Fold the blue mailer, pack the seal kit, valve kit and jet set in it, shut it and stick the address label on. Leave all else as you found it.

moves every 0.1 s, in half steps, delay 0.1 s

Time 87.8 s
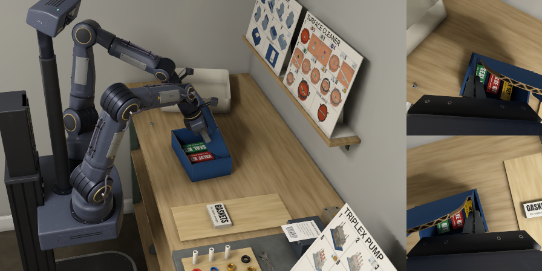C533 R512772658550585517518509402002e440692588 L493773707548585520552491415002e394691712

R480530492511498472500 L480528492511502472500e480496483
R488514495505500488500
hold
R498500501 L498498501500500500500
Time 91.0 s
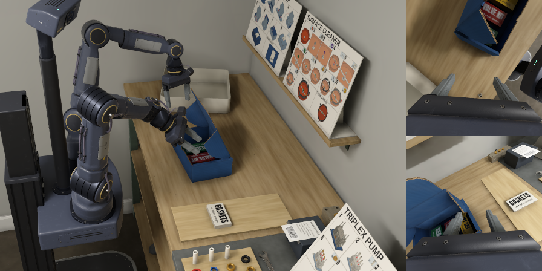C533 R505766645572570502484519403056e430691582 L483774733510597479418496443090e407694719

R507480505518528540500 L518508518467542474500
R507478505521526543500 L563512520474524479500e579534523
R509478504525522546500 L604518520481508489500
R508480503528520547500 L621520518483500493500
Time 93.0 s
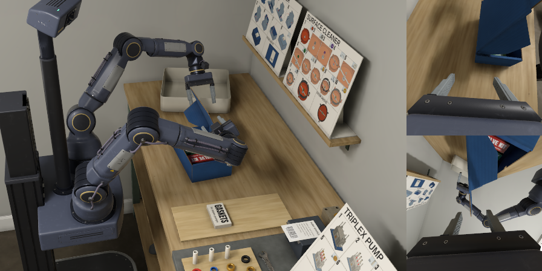C533 R515746650471513595417547468056e462705577 L509779739519584449407500464090e433710729

R497500499500500500500
R497500499
hold
R497498508499500503488 L515502495
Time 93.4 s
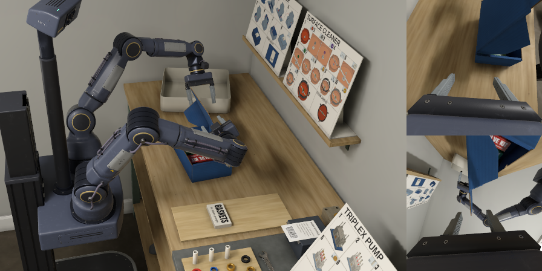C533 R514746650471512595417547469056e462705577 L509779740519584449407500464090e433710729

R499494525497504508500 L559512484497502499500
R498496541496508509468 L592522470495506498500
R490500552498506505500 L596530454
R486502547501502502460 L576534437497502499500
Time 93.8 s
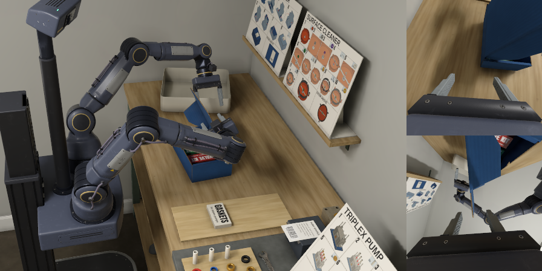C533 R514745656474513596414542471046e461704579 L522782735518583447406499467090e446721729

R487502531500500500461 L555538417499502498500
R494500514 L542542405e532512457
L535546400e528508453
L527548406e523508457
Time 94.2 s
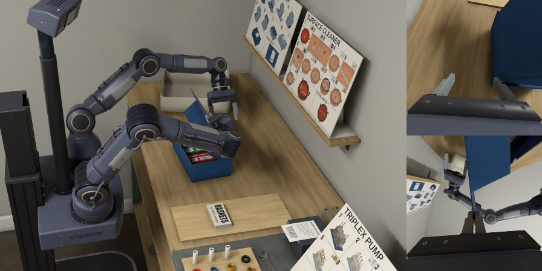C533 R513746662474513596414542471002e462704580 L534791717518582446405499468090e453725721

L519552412e520510463
R493502499503500492500 L509542433e513506471
R484508495511500468500 L496524466e504500485
R476514492518500446500 L490506489
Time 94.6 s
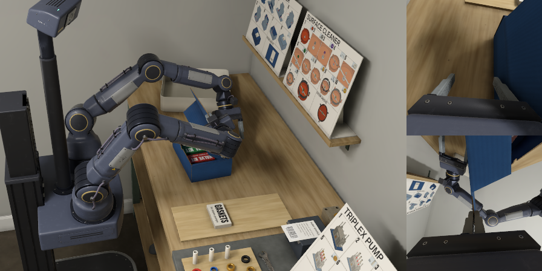C533 R512746662474512596416547472002e461704579 L538801701518582446405499468090e456725715

R474520493522500433500 L490500498
R479524493526500427500
R482526496527502424500 L495500498
R485528496526502422500
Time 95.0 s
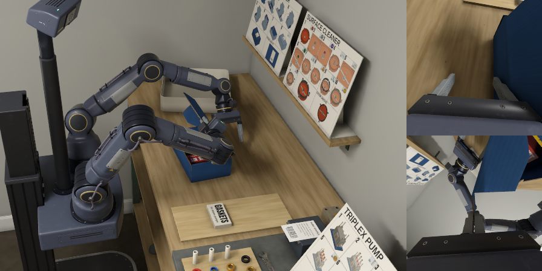C533 R507750660479507597449584482002e459704576 L537802701518582446405500468090e455725715

R490532498527502420500
R495532498527502420500
R498532501526502422500
R501528502526502427500
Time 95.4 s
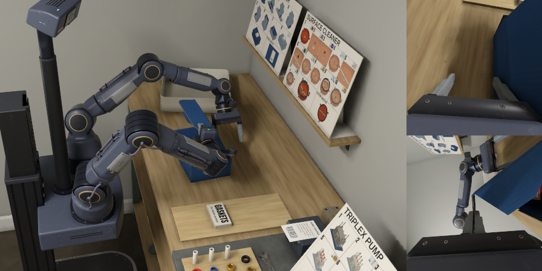C533 R505757659481499598503600501002e464707574 L537802701518582446405500468090e455725715

R504526503523502430500
R504516503516502452514
R498500501501502497500
R493488499491500527500
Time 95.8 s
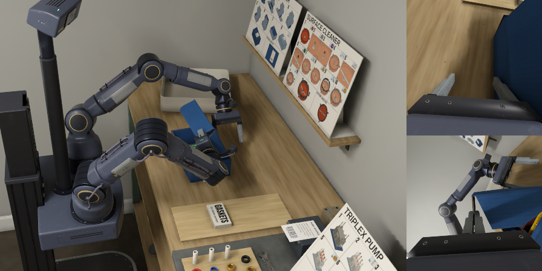C533 R506761660480494598541590514002e468711573 L537802701518582446405500468090e455725715

R495490498491500522500
hold
hold
R498500501500502500500
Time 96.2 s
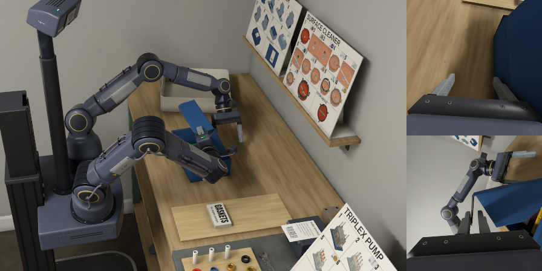C533 R505760660480496598529595510016e466709573 L537802701518582446405500468090e455725715

hold
hold
R498484487489500537506
R500470473477500570500
